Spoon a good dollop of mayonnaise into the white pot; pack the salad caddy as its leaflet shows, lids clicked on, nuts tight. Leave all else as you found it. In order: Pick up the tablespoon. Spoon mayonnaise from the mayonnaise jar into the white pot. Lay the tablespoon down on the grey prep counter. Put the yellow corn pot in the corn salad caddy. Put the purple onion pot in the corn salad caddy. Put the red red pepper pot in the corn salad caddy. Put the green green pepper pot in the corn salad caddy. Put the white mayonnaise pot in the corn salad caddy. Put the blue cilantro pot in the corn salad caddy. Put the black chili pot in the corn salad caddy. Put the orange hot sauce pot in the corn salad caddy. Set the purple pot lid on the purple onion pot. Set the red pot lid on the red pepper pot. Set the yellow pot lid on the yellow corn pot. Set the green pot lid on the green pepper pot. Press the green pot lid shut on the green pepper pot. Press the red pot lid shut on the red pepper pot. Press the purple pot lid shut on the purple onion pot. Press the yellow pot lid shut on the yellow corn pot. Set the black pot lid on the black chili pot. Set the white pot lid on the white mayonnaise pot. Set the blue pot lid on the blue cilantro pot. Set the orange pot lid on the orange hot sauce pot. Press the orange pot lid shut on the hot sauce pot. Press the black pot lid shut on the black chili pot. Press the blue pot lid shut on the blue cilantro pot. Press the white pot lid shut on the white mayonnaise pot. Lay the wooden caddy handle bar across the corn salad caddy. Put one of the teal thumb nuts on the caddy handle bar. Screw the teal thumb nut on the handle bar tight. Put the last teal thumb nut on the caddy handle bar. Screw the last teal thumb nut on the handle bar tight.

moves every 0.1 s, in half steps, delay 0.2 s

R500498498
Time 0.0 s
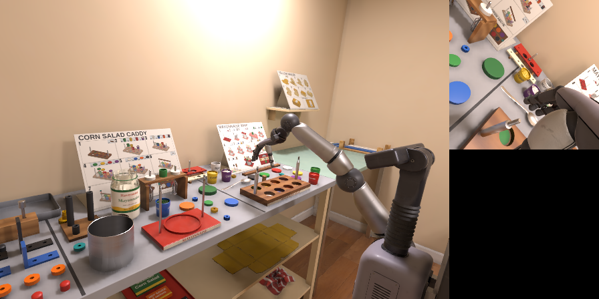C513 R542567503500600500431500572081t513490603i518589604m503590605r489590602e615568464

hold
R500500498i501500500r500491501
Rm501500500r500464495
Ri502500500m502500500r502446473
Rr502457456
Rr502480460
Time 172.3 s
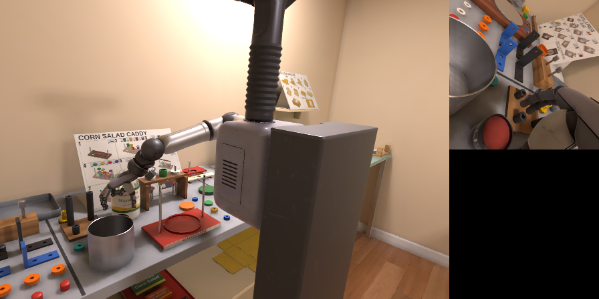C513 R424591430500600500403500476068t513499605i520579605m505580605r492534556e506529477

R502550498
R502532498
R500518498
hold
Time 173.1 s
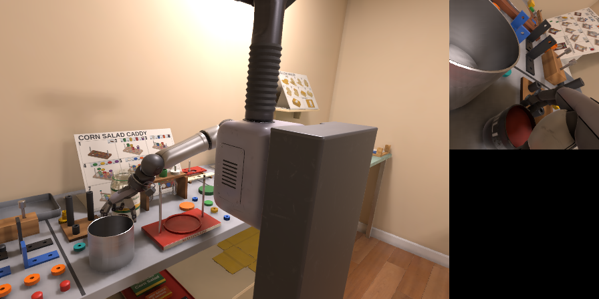C513 R424602430500600500403500476068t513499605i520579605m505580605r492534556e505533476

hold
Rt500503500i500494500m500495500
Rt500503500i500494500m500495500
Rt500503500i500495500m500495500
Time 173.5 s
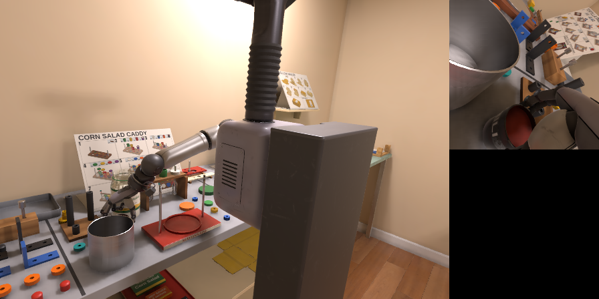C513 R424601430500600500403500476059t513503605i520574605m505575605r492534556e505533476

Rt500503500i500495500m501495500
Rt500504500i500495500m501495500
Rt499500500i499500500m500495500
Ri500499500m500499500
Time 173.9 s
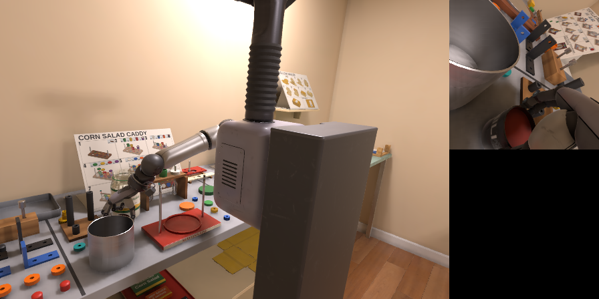C513 R424601430500600500403500476051t513505605i520568605m505569605r492534556e505533476

Rt500506500i500497500m500498499r500500499
Rt501513500i500494500m500496499r500500497
R502494498t501516499i499493499m500494498
R502474498e502488502
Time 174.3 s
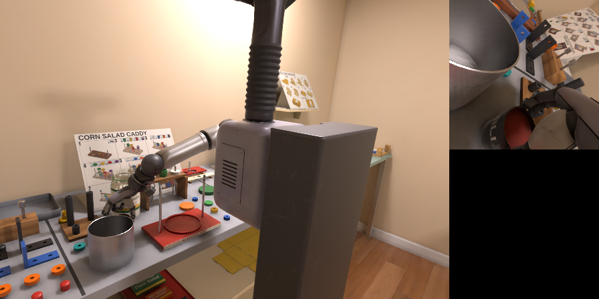C513 R424601430500600500403500476049t512505605i520567605m505568605r492534555e505533476

R502446498t501515499i499492499m500492499r500500498e506474506
R506410504500502500500r500500498e518456510
R518386514500506498500r500500498e530438516
R538384536500512498500r500500498e556438528
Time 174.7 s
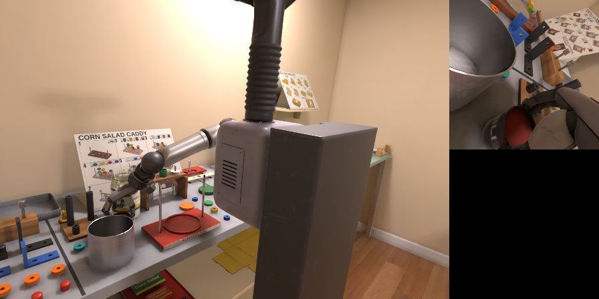C513 R424597430500600500403500477047t513507605i520567605m505567605r492534552e506530477

R562400558500518500500
R584430578500524500500r500500498
R596456592502528500500
R602474596500530498500e628492534
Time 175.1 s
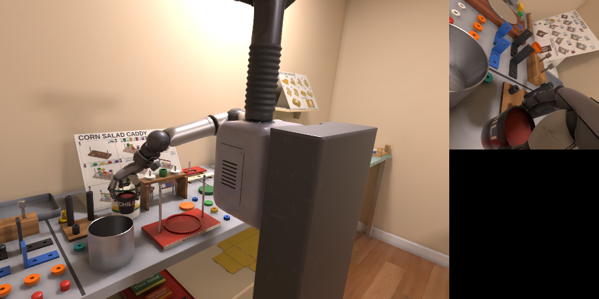C513 R430580436500600500401500483047t513507605i520566605m505567606r492534550e517521482

R604484598500530498500m500493498r500501499
R604486598500532500500
R604488600502532500500
R604488600502532500500
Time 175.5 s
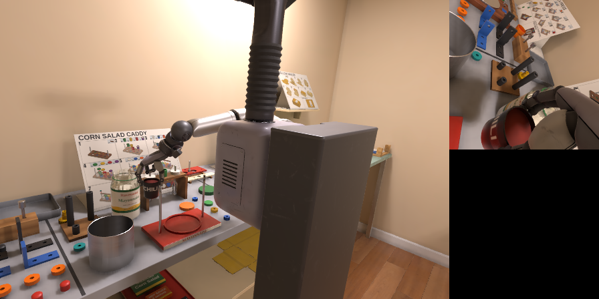C513 R447575452500600500400500500047t513507605i520566605m505567605r492535548e539520486

R606488598500530498500r500501499
R606488598500530498500
R606488596500530498500
R606488596500532500500
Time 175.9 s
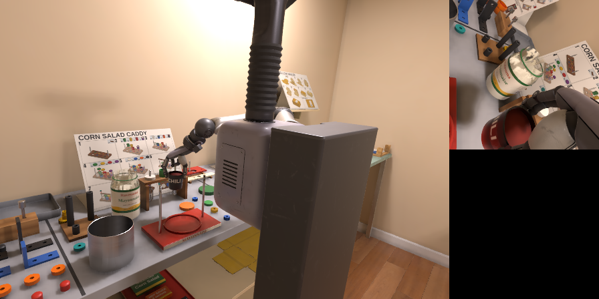C513 R464574468500600500402500517047t513507605i520566605m505567605r492536547e561521484

R608486594500532500500
R610486594500532500500
R612488592500532498500
R612488588500532498500
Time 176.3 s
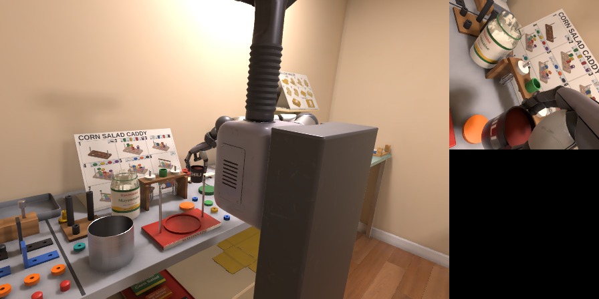C513 R481572484500600500406500534047t513507605i520566605m505567605r492536547e580526477

R614488586502532498500
R616486584502534500500
R618486582502534500500e560528438
R620486580500534500500
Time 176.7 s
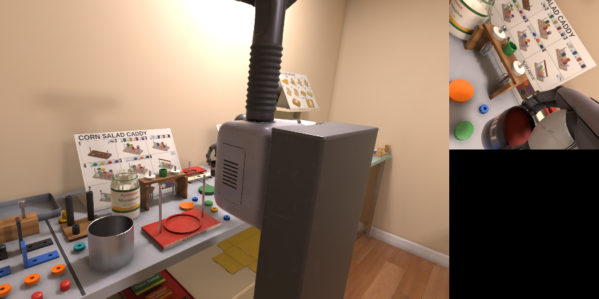C513 R502570501500600500415500553047t513507605i520566605m505567605r492536547e593532467

R622488578500532498500
R624486576500532498500
R626488574500532498500
R626486570500534500500
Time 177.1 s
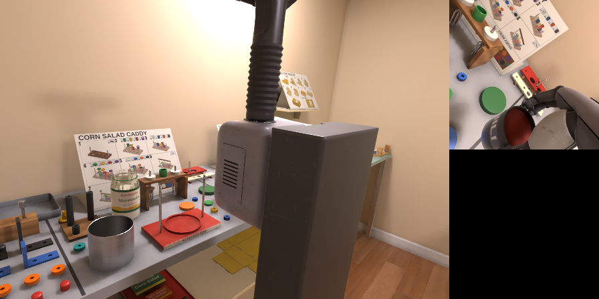C513 R522568513500600500426500567047t513507605i520566605m505567605r492536547e601536458

R628488568500534500500
R628486566502534500500
R628486564502534498500
R630486564502534498500
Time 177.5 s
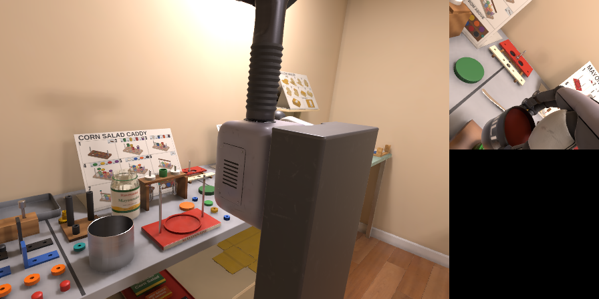C513 R543566525500600500440500580047t513507605i520566605m505567605r492536547e604538451

R630486562500534498500
R630486562500532500500
R630486562500532500500
R628488562500534500500
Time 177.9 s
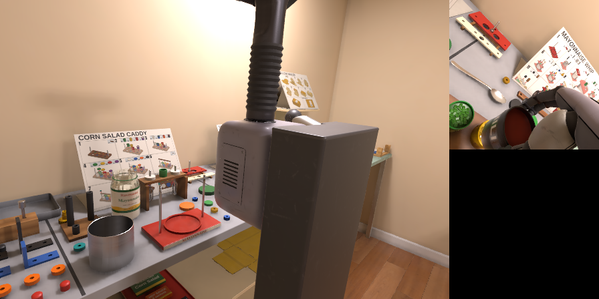C513 R564564535500600500456500590047t513507605i520566605m505567605r492536547e605539449

R628494562500534498500
R622516558502532498500
R610544552502528498500
R582580538502522498500
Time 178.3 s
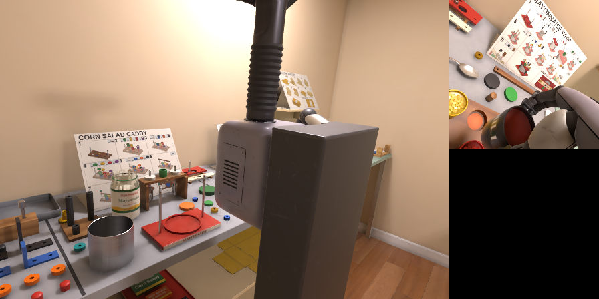C513 R582563544500600500471500596047t513507605i520566605m505567605r492536547e604537452

R554604526
R526604512500508498500
R510586504
R502554500
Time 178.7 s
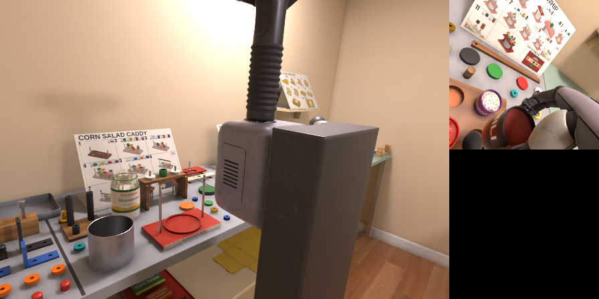C513 R596576550500600500482500598047t513507605i520566605m505567605r492536547e603538454

hold
R498508498
hold
hold
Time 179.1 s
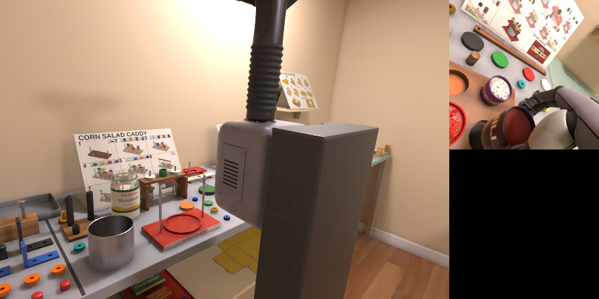C513 R597585551500600500483500599047t513507605i520566605m505567605r492536547e603538454

hold
hold
hold
R496498500
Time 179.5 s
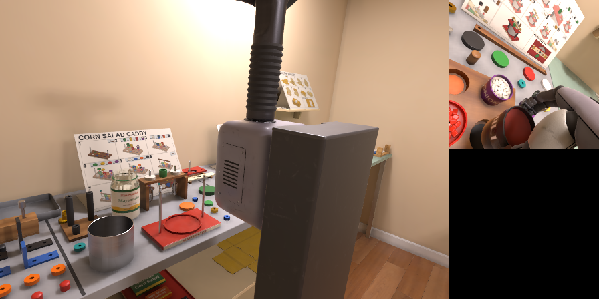C513 R597585551501600500483500599047t513507605i520566605m505567605r492536547e603538454

hold
hold
R496496498
hold
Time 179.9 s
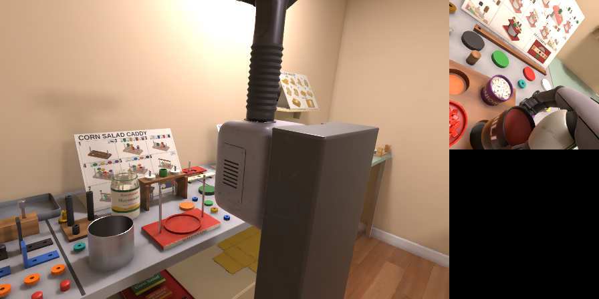C513 R597585551501600500483500599047t513507605i520566605m505567605r492536547e603538454

hold
R498516502
R496534504
R496552506498498500500t502515499
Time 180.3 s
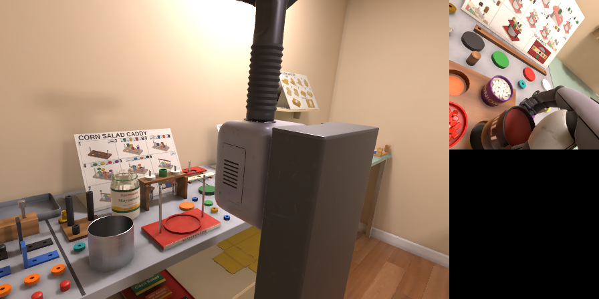C513 R596585551500600500483500599047t513507605i520566605m505567605r492536547e603538454

R496558504
R498554502
R498546500
R498530498
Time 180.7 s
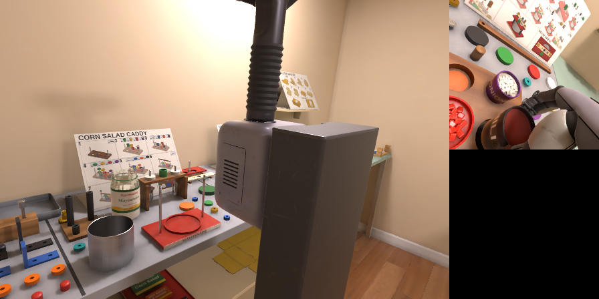C513 R596593552500600499482501598047t514507605i520566605m505567605r492536547e601538456

hold
hold
hold
hold
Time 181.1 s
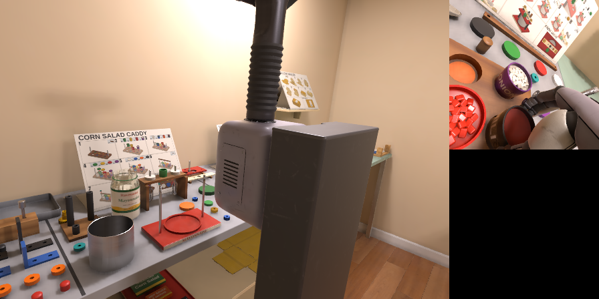C513 R596598552500600499482501598047t514507605i520566605m505567605r492536547e601539457

Rt500507500i499496500m500497500
Rt500501500i500500501m500499500
Rt500498500i500501500m500501500
Rt500497500i500503500m500503500
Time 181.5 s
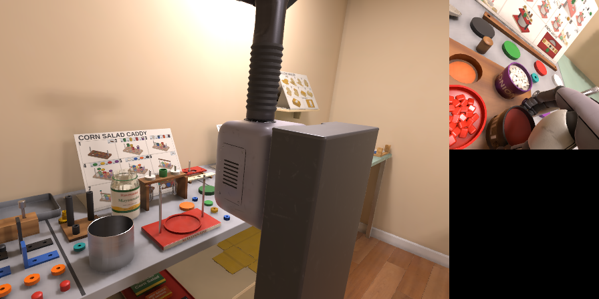C513 R596598552500600499482501598048t514506605i520567605m505567605r492536547e601539457

Rt500496500i500504499m500504500
Rt500493500i500511500m500511500r500499502
Rt499495500r500499504
Rt499498500i500507500r500499504
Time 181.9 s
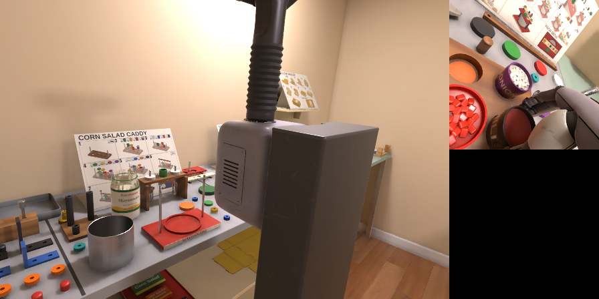C513 R596598552500600499482501598059t514501605i520573605m505573605r492536547e601539457

Rr500499505
Rr500499504
R498486500r500499504
R498464500
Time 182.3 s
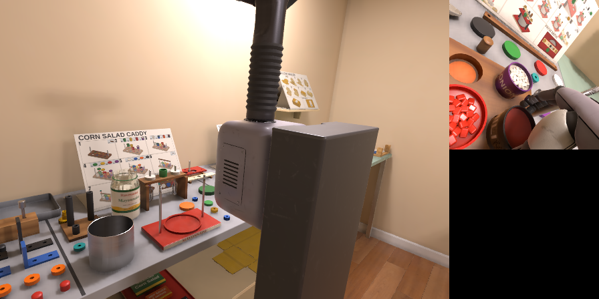C513 R596598552500600499482501598068t513499605i520579606m505579605r492534553e601539457

R498432498
R498402498
R498380498
R498368498
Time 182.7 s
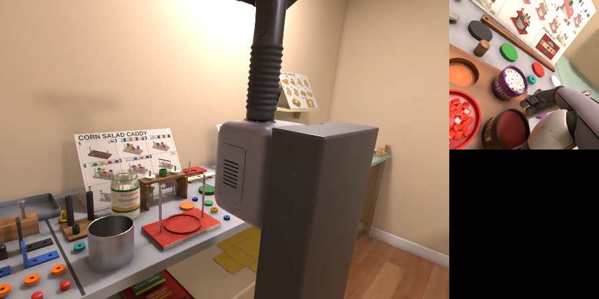C513 R596592552500600499482501598068t513499605i520580606m505579605r492534555e602538456

R498362498
R498360498
R498366498
R498376498
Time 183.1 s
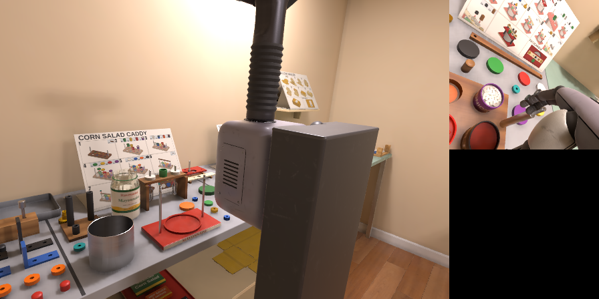C513 R596571552500600499482501598068t513499605i520580605m505579605r492534556e602535456

R498404498500500500500
R498440498
hold
hold
